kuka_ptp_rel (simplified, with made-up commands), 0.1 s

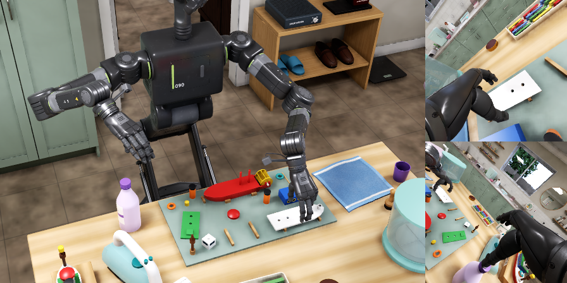R joints 78 74 -45 110 88 -64 10, 492 -312 302, 31 15 -94, 85 41 34, 96, tips 15 -12 123, 21 106 124, 4 106 125, -13 107 122, -28 104 102. L joints 72 24 -61 67 42 -70 38, 674 164 59, 0 0 -100, -100 0 0, 81, tips 15 1 124, 24 -95 125, 6 -94 126, -10 -40 66, -21 -39 59. Torso joints 280. Base. Camera 1788 -595 1429, -71 29 -64, 37 93 1

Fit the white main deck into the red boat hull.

L: PTP_REL {A1 -0.34, A2 -0.10, A3 -0.07, A4 -0.29, A5 -0.21, A6 0.48, A7 -0.01}
L: GRIP(80.8)
